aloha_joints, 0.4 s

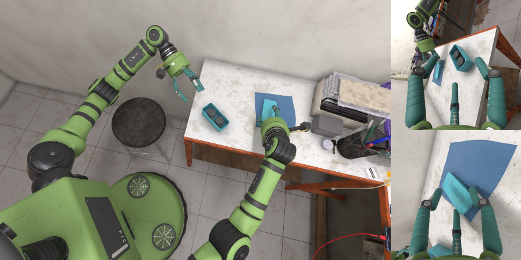R joints 75 2 -47 45 -123 56 19, 746 35 38, 59 50 -63, 32 -86 -39, 60. L joints 52 47 -19 73 -63 94 -92, 536 238 96, 11 -92 -37, -88 8 -46, 80. Torso joints 483. Camera 341 -47 679, 19 27 -94, 85 -53 2
[0.907, 0.821, -0.329, 1.283, -1.096, 1.637, -1.608, 0.78, 1.313, 0.031, -0.818, 0.787, -2.155, 0.986, 0.340, 0.59, 0.483]

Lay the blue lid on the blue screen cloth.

[0.908, 0.819, -0.329, 1.281, -1.096, 1.638, -1.609, 0.78, 1.296, 0.027, -0.838, 0.798, -2.200, 0.961, 0.395, 0.53, 0.483]
